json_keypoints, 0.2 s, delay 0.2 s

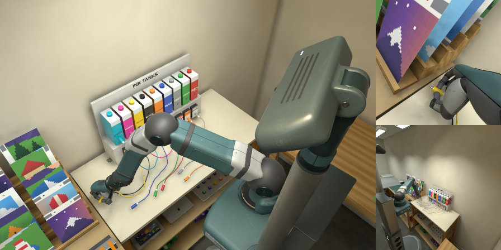R 587 309 25, -5 17 -98, 97 26 0, 1, tips 18 35 106, 19 57 108, 7 45 62. Base. Camera -110 531 1197, 46 -50 -74, -73 -68 1
{"arm": {"points": [592.7, 288.3, 143.1, 576.8, 305.9, 25.0, 597.3, 311.3, 25.0], "thumb": [18.2, 34.6, 105.9], "index": [19.0, 56.8, 108.2], "middle": [6.5, 44.8, 62.2]}, "base": [0.0, 0.0, 0.000]}

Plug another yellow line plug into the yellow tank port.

{"arm": {"points": [593.0, 288.2, 150.0, 577.4, 306.2, 31.9, 596.7, 311.4, 31.9], "thumb": [19.0, 40.0, 103.4], "index": [19.7, 51.2, 105.4], "middle": [6.5, 44.8, 62.0]}, "base": [0.1, 0.0, 0.000]}
